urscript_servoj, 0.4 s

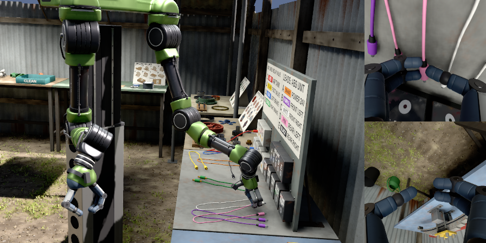R joints 26 -16 124 -34 -82 -104, 370 -419 194, 26 -4 -97, 17 99 0, 24, tips 0 -21 130, 12 20 130, -12 20 130. L joints 5 16 60 -30 -93 -33, 548 330 22, 26 12 -96, -79 60 -14, 4, tips 0 9 126, 12 -12 130, -12 -12 131. Torso joints 821. Base. Camera 1263 -1083 766, -61 76 -24, 77 64 5
servoj([0.4573, -0.2828, 2.1615, -0.5995, -1.4399, -1.8134]) # right
rq_move(206) # right
set_thumb([0.000, -0.021, 0.130]) # right
set_index([0.012, 0.020, 0.130]) # right
set_middle([-0.012, 0.020, 0.130]) # right
servoj([0.0873, 0.2800, 1.0556, -0.5239, -1.6310, -0.5806]) # left
rq_move(247) # left
set_thumb([0.000, 0.009, 0.126]) # left
set_index([0.012, -0.012, 0.130]) # left
set_middle([-0.012, -0.012, 0.131]) # left
set_torso([0.821])
set_base([0.000, 0.000, 0.0000])

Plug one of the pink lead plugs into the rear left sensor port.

servoj([0.4559, -0.2802, 2.1580, -0.6003, -1.4404, -1.8123]) # right
set_thumb([0.000, -0.022, 0.129]) # right
servoj([0.2630, 0.0053, 1.6938, -0.0532, -1.6722, -0.7143]) # left
rq_move(255) # left
set_thumb([0.000, -0.006, 0.115]) # left
set_index([0.012, 0.002, 0.122]) # left
set_middle([-0.012, 0.003, 0.122]) # left
set_base([0.000, 0.000, -0.0001])
